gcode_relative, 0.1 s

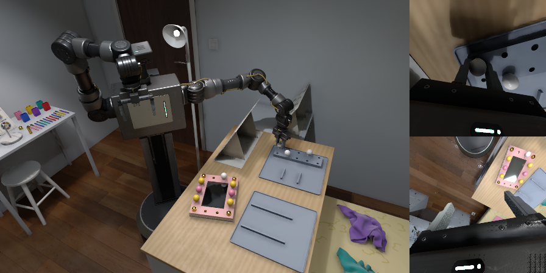R 383 -51 552, 0 0 -100, 0 100 0, 110. L 207 752 46, 0 0 -100, 95 30 0, 33. Base. Camera 1365 -7 1100, -79 18 -59, 27 96 -6

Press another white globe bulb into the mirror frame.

T2 G91 G1 X0.5 Y-0.9 Z12.3 A0.0 B0.0 C0.0 S23.3
